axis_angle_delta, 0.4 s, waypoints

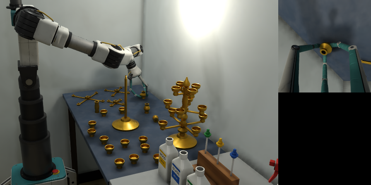R 675 64 26, 40 -6 -91, -30 93 -20, 34, tips 0 -23 198, 22 13 198, -18 12 198. Base. Camera -6 -1597 719, 34 87 -35, 93 -35 2

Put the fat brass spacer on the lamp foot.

position: 0.0 -0.1 4.1; rotation: 0.27 -0.65 -0.71 0.1; gripper: 1.9; thumb: 0.0 0.9 -0.2; index: -1.3 -0.7 -0.3; middle: 1.3 -1.0 -0.5
base: 0.0 0.0 0.0
